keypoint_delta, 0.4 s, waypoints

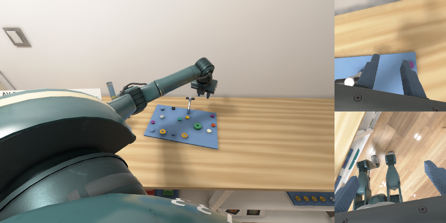R 377 160 19, 0 100 0, 69 0 -72, 110. L 191 418 596, 23 89 40, 87 -1 -49, 36. Base. Head 46 42. Camera 556, 0 67 74, 100 0 0

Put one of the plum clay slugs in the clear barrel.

L563572473502499500502499500 B500500500 E500500
